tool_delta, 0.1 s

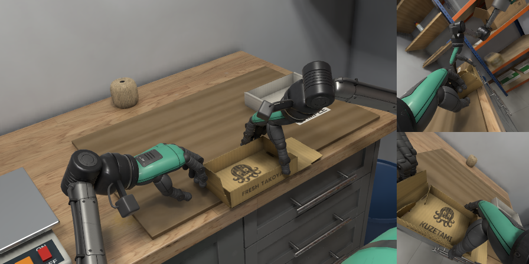R 93 539 748, -6 100 -3, -56 -1 83, 96, tips 15 -15 122, 21 110 123, 4 107 124, -13 106 122, -28 102 103. L -56 523 639, 41 87 27, -72 50 -48, 20, tips 15 -29 125, 21 -64 125, 4 -64 125, -12 -64 122, -27 -67 109. Base. Camera 583, -5 53 85, 100 9 0

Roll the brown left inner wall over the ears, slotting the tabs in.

R500499503501500500497t500508502i500496502m500499500r500498501l500501500 L500472506501500500501t500500500i500500500m500500500r500500500l500500500 B500500500
